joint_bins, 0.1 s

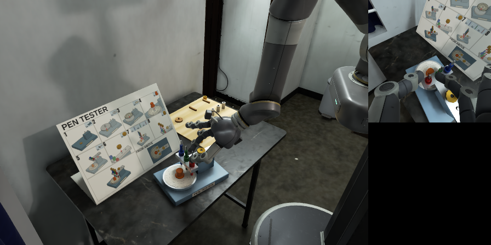R joints -40 48 -14 135 19 -56 115, 554 207 160, 70 21 -68, 33 -94 4, 23, tips 0 -24 176, 30 118 163, 0 22 178, -30 121 160. Torso joints 872. Base. Camera 368 853 745, 27 -78 -57, -95 -32 -1

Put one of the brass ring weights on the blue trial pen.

131 117 124 133 121 136 126 55 128 128 128 128 128 128 128 128 128 128 128 128 128 128 128 128
